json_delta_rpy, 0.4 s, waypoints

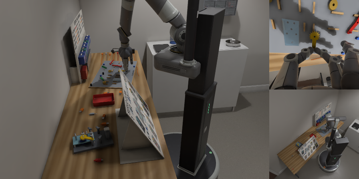R 465 30 928, 4 -6 -100, 52 -85 8, 0, tips 0 -13 175, 30 95 176, 0 10 178, -30 95 176. Base. Camera -486 1220 1611, 52 -70 -50, -81 -58 -4

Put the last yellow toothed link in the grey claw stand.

{"arm": {"position": {"x": -41.7, "y": 93.0, "z": 0.0}, "rotation": {"roll": 0.9, "pitch": 0.6, "yaw": 8.4}, "thumb": {"thumb_x": 0.0, "thumb_y": 9.1, "thumb_z": -3.6}, "index": {"index_x": 0.0, "index_y": -0.3, "index_z": 0.1}, "middle": {"middle_x": 0.0, "middle_y": -13.5, "middle_z": -6.4}, "ring": {"ring_x": 0.0, "ring_y": -0.3, "ring_z": 0.1}}}
